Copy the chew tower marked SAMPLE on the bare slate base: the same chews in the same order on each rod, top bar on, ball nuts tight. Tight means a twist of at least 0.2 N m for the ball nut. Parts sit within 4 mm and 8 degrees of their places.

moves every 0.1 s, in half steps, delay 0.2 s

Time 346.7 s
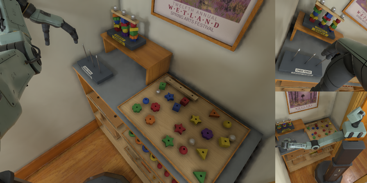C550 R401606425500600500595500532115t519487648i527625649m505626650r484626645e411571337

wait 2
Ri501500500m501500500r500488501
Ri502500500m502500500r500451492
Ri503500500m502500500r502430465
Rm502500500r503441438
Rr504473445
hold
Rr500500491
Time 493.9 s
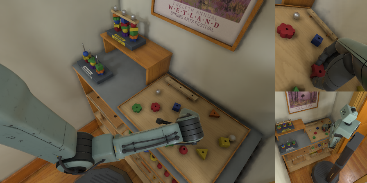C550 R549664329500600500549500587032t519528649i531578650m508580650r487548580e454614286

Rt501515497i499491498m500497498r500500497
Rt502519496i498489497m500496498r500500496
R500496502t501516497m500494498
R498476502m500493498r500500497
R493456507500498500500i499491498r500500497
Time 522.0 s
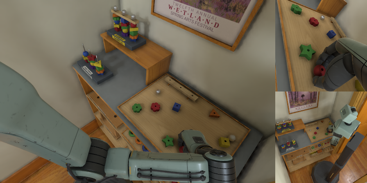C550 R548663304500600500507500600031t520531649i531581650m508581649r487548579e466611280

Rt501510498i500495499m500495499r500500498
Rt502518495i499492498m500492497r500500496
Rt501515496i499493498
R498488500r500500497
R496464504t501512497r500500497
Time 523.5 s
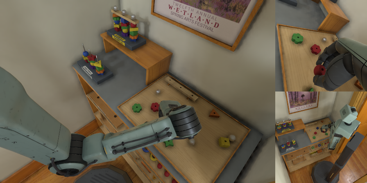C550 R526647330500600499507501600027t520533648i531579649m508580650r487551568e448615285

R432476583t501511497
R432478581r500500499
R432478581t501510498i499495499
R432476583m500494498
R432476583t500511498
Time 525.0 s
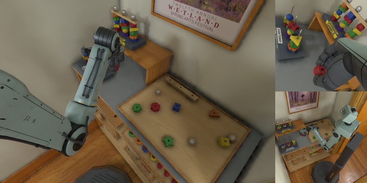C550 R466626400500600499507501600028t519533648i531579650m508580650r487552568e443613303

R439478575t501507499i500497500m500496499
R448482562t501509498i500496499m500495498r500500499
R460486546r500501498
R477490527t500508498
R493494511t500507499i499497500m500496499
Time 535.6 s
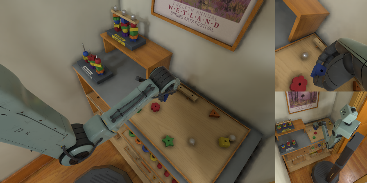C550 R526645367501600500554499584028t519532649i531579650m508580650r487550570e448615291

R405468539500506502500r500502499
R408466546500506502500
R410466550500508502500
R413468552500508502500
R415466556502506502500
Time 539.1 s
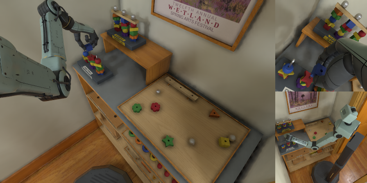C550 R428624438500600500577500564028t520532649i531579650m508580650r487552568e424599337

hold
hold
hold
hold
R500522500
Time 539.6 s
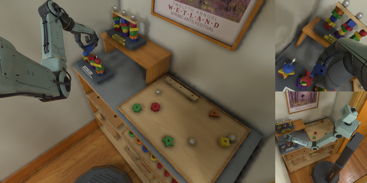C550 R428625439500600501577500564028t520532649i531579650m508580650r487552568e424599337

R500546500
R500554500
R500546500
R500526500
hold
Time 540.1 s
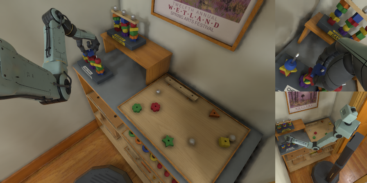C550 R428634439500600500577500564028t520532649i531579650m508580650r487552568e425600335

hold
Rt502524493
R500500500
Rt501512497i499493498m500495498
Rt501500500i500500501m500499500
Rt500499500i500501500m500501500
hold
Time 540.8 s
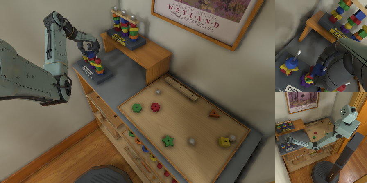C550 R428636439500600501577500564029t520532649i531579650m508580650r487552568e425601334

Rt500500499i500501500m500501500
Ri500501500m500501500
Rt500496500i500505500m500505500r500500501
Rt500492500i500508499m500508499r500498505
Rt500489501i500510500m500510500r500497508
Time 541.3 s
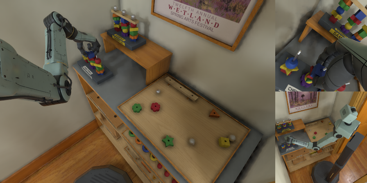C550 R428636439500600501577500564033t520529648i531582650m508582650r487552568e425601334

Rt499490500i500510500m500510500r500497508
Rr500499506
Rr500500504
hold
hold
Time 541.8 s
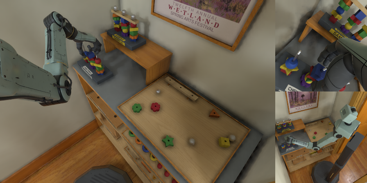C550 R428636439500600501577500564059t519517649i531595650m508595650r487549578e425601334

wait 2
R500488500
R500466500
R507446493500496500500
R516436480500490500500
R535456460498482500500
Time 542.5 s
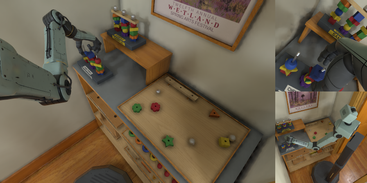C550 R428631439500600501577500564060t519516649i531595650m508596650r487549579e425601335

R556492438498474500500
R567520425500468500500
R570526422500466500500
R568528421498466500500
R567528423498466500500
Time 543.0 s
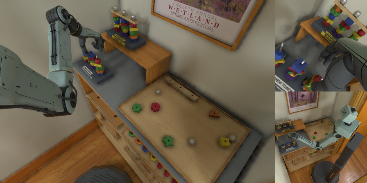C550 R441626424500600501560499580060t519516649i531595650m508596650r487549579e434610318

R567528425500466500500
R567528423500466500500
R567526423500466500500
R567526425500466500500
R567528425498466500500
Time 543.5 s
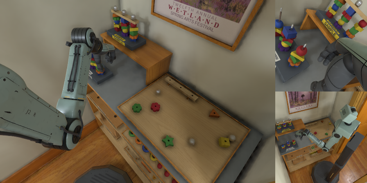C550 R460634403500600501530500595060t519516649i531595650m508596650r487549579e439615295

R565526427498466498500
R563526429498466498500
R563526427498468500500
R565526427498468500500
R567528425498466500500
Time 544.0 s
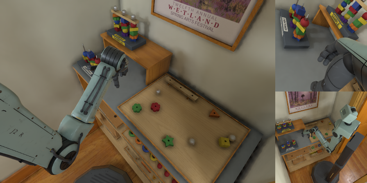C550 R476640384500600501501499600060t519516649i531595650m508596650r487549579e438616286

R565526427498466500500
R562524433496468500500
R551526444496474500500
R532532464496484500500
R516530482496492498500
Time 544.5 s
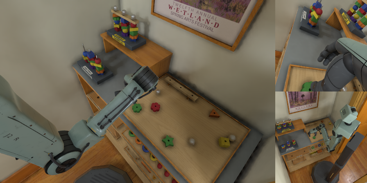C550 R494647364499600502469498595060t519516649i531595650m508596650r487549579e442616287

R505516495
hold
hold
hold
R500514500
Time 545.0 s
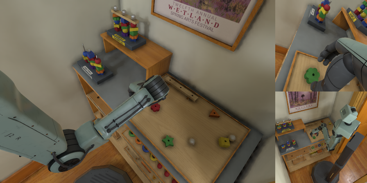C550 R498652359500600500462500592060t519516649i531595650m508596650r487549579e444615287

R500528500
R500536500
R500538500
R500534498
R500526498
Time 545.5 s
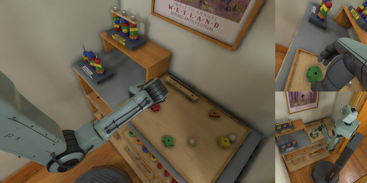C550 R498659359500600500462500592060t519516649i531595650m508596650r487549579e443616287

R500514500
hold
hold
R500500500t500503500i500498500m500498500
Rt500506500i500495500m500495500
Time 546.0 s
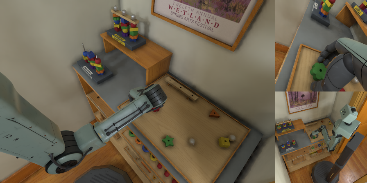C550 R498663358500600500462500593060t519516649i531595650m508596650r487549579e443616286

Ri500495500
Rt500505500i500494500m500495500
Rt500504500i500494500m500495500
Ri500494500m500495500
Rt500503500i500494500m500495500
Rt500499500i500494500m500499500
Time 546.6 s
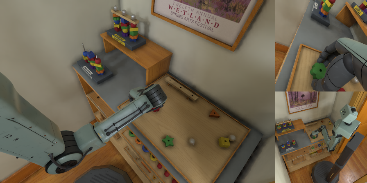C550 R498664358500600500462500593045t519524649i531587650m508588650r487549579e443616286

Rt500504499i499498499m500499499
Rt501513498i499496499m500495499r500500498
Rt502522496i499493498m500491498r500500496
Rt502523495i499490498m500489497
R500496500t502522495i498487497m500488496r500500497
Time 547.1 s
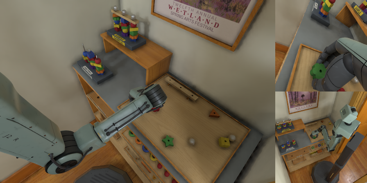C550 R498664358500600500462500593041t519525648i531583650m508586649r487549579e443616286

R498478502i497486497r500500497
R495458507r500500497
R481444524500504500500r500501497
R463440544500510502500m501490497r500501497
R449444558500514502500
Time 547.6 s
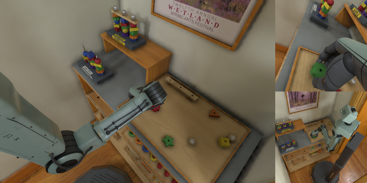C550 R497657360500600500463500593037t520527648i531583650m507584649r487549573e443616287

R444450568500514500500r500501497
R441452570500514500500
R441452572502516500500
R441452572502516500500t501522495r500501499
R441452570502516502500
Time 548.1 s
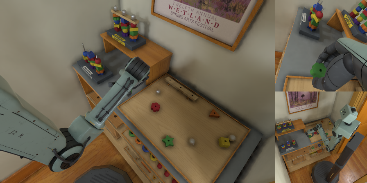C550 R483642377500600499475501597037t520527648i531583650m507584649r487551568e442615290

R441452570502516502500
R439454571502516500500
R439458573502516500500
R437462573502516500500
R437468575502516500500
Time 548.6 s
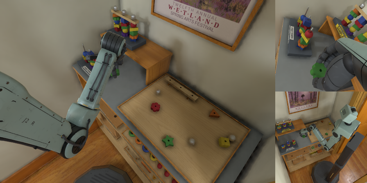C550 R466629397500600499491501600037t519527649i531583650m507584649r487552568e444614301

R437472577502516500500
R435478577502518500500
R433484577502518500500
R432490579502516500500
R434492579502516500500
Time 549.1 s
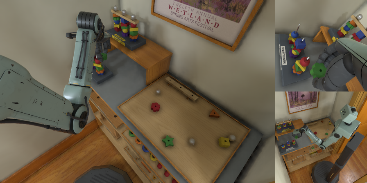C550 R450622416500600499506501600037t519527649i531583650m507584649r487552568e441611315

R434496579502518500500
R435500577502518500500
R439500573502516500500
R446500566502514500500
R458500551502512500500
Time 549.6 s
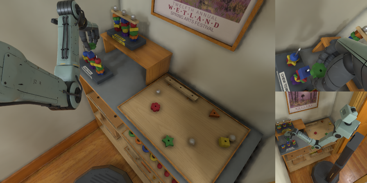C550 R431620438500600499523501597037t519527649i531583650m507584649r487552568e433603332

R472500535502508500500
R486500518502504500500
hold
hold
hold
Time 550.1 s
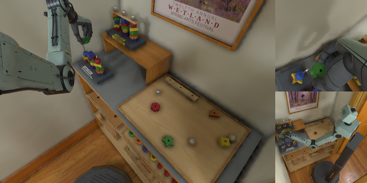C550 R421620451500600500532500595037t519527649i531583650m507584649r487552568e427596342

R483502506
R469506510500502500500
R469510510
R479514508500502500500
R492516503t503522494
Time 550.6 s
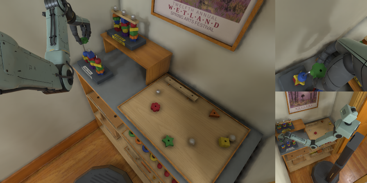C550 R417621452500600500533500594037t519527648i531583650m507584649r487552568e425595343

R500516500
R502516498
R500514500
R498508500
hold
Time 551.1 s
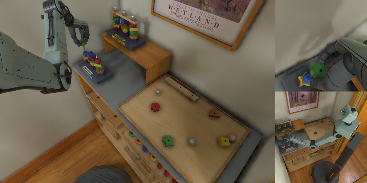C550 R415625453500600500534500594037t519527648i531583650m507584649r487552568e425595343

hold
hold
R502516500
R500532500
R500544500
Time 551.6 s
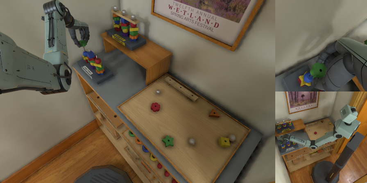C550 R415628453500600500534500594037t520527648i531583650m507584649r487552568e425596342

R500548500
R500542498
R500532498
R500516500
R500504500
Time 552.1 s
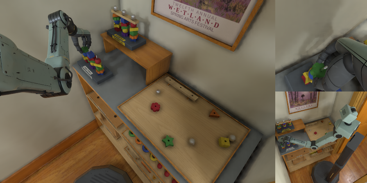C550 R415639453500600500534501594037t520527648i531583650m507584649r487552568e425597340

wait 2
Rt502516496i498490497m501493498
Rt500506499i499496499m500498499
Rt500499500i500501500m500501500
hold
Ri500501500m500501500
Rt500499500m500501500
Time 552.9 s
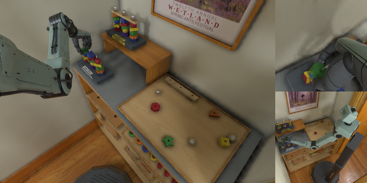C550 R415640453500600500534500594040t519526648i532584650m507585649r487552568e425598340

Rt500497500i499503500m500503500
Rt500493500i499509500m501507500r500499503
Ri499509499m501508500r500499506
Rt500497500i499505499m501504500r500499506
Rt500501500i499500500r500499506
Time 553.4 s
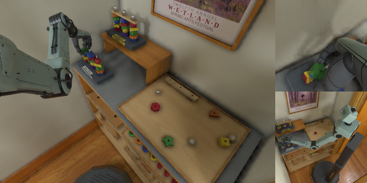C550 R415640453500600500534500594051t519521648i531591650m507590650r487551569e425598340

Rt500501500i500498500m500499500r500498505
R500496500m500499500r500498505
R500478500
R502454500
R506430497500502500500
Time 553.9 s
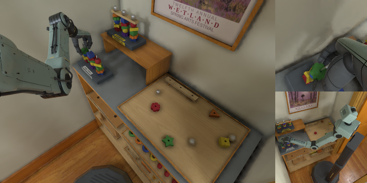C550 R415638453500600500534500594053t519520648i531592650m508592650r487548579e425597340

R517420490500506500500
R545440475500514500500
R575470458498522500500
R591490448498526500500
R595498447498528500500
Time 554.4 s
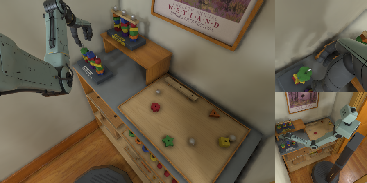C550 R424622447500600501543500590053t519520648i531592650m508592650r487548579e428598339

R595502447498528500500
R593502446498528498500
R593502446498528498500
R593502446498528500500
R593502446498528500500
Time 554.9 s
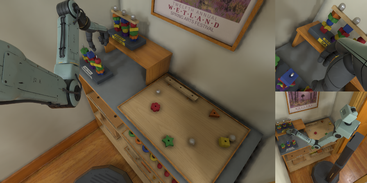C550 R450621433500600501565500576053t519520648i531592650m508592650r487548579e435604330

R595502447498528498500
R595502449498528498500
R591504448498528500500
R591504448498528500500
R593504446498528498500
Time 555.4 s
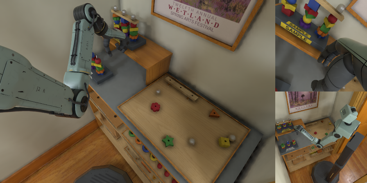C550 R475622418499600501583500556053t519520648i531592650m508592650r487548579e442607324

R593508446498528498500
R591510448498528500500
R591512448500528498500
R591516448500528498500
R591518448498528498500
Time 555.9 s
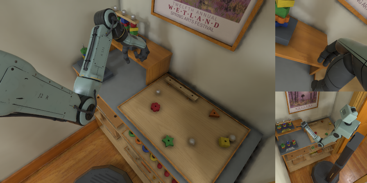C550 R501624404499600501595501532053t519520648i531592650m508592650r487548579e449608319

R590520450498528498500
R588522452500528498500
R588524450500526500500
R588524450498526500500
R588522450498528498500
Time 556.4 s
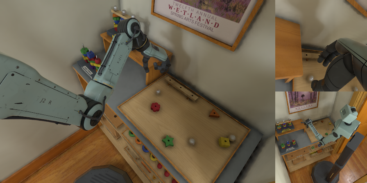C550 R526630390499600500600501506053t519520648i531592650m508592650r487548579e456608316

R588522450500528498500
R588524450500526498500
R588524450498526498500
R588524450498528498500
R588524450500528498500
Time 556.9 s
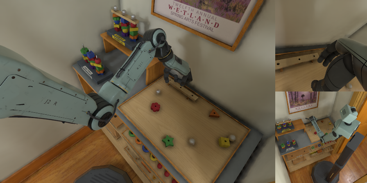C550 R548636377499600500599501483053t519520648i531592650m508592650r487548579e464606316

R588524450500526498500
R590522450500526498500
R588522450500526498500
R588524452498526498500
R588524452498526498500
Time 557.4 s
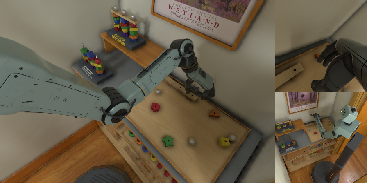C550 R573642363498600500591502458053t519520648i531592650m508592650r487548579e477601317

R584522455500526496500
R573520460500522496500
R549524474500514498500
R526528485500508498500
R508520497
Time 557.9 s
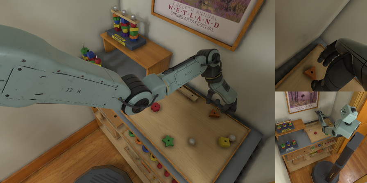C550 R596650349499600500578501438053t519520648i531592650m508592650r487548579e497587320

hold
hold
hold
R500514500t500501500i500499500m500499500
R500530500i500500501m500499500
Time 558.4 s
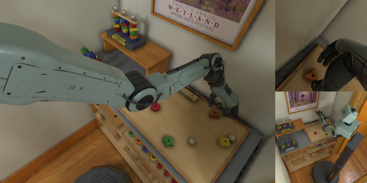C550 R597653349500600500578500437053t519520648i531592650m508592650r487548579e498586320

R500536500t501507500i500497500m500497500r500500499
R500538500500498500500t500501500i500499500m500499500r500500501
R500534500t500501500i500498500r500500501
R500526500t500508499i500495499m500495499r500500498
R500512500t499500500i500499500m500499500r500501500
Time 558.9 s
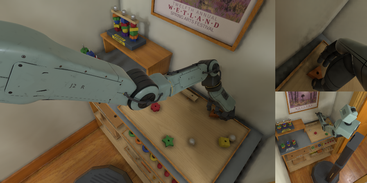C550 R597661349499600500578500438048t520523648i531590650m508590650r487548580e499585321

Rt500504500i500498500m500498500r500500499
Rt500496501i500502501m500502501r500500501
hold
Rt500500501i500499500m500499500
Rt500505500i500494500m500495500
Rt500506500
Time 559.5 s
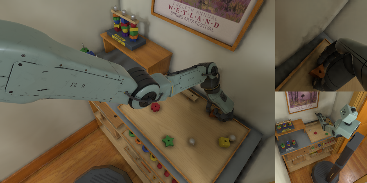C550 R597664349500600500578500438045t519524649i531588650m508589650r487548579e500584321

Rt500506500i500494500m500495500
Rt500505500i500494500m500495500
Rt500505500i500494500m500495500
Rt500501500i500494500m500495500
Ri500500499m500494500
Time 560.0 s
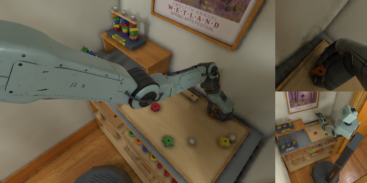C550 R597664349500600500578500438030t520532649i531580650m508581650r487548579e500584321

hold
Rm500494499
Rt500507499i499497500m500498499
Rt501516496i499492498m500495497r500500498
Rt502524493i498488497m500491496r500500496
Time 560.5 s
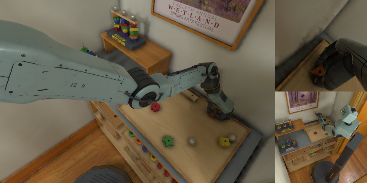C550 R597664349500600500578500438028t520531649i531579650m508576650r487548579e500584321

Rt502525492i498487496m500489495
R500496500i498488497r500500496
R500478502t501522493r500500497
R493458505500498500500r500500497
R478452514500494500500r500501497
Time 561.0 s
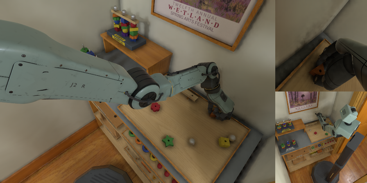C550 R597663349500600500578500438024t520535648i532578650m508577650r487548574e500584321

R461454522500488500500
R450454528498484500500r500501497
R437456537498480500500
R424458545500476502500r500501497
R418458549500474502500
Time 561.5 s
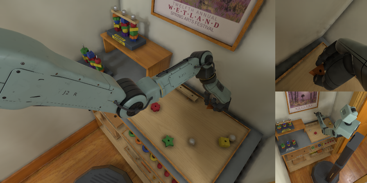C550 R588650354501600500584499446023t520535648i532578650m508577650r487550570e490592319

R418454549500474502500
R418454549500474502500r499501499
R418456549500474502500
R418456549500474502500
R418456551500474502500
